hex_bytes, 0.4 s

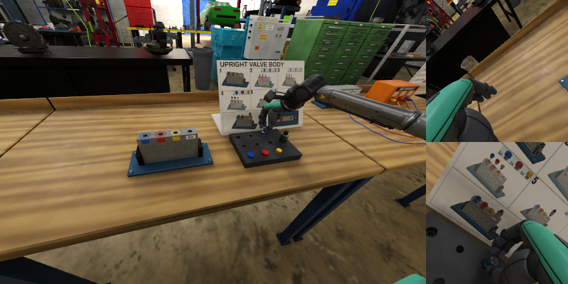R 231 323 500, 0 100 0, -23 0 97, 15, tips 15 32 124, 24 62 125, 6 61 125, -10 40 66, -22 39 60. L -393 85 210, 0 100 0, 25 0 -97, 96, tips 15 12 123, 21 -106 124, 4 -106 125, -13 -107 122, -28 -104 102. Base. Head -15 28. Camera 384, 3 64 77, 100 -5 0

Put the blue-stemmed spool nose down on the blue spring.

7FB7FF7FC800800800EF880280E7F58017AE80F8007DE804800800800800800800800800800800800800000800800800800800800800800800800800800800800800800800800800800
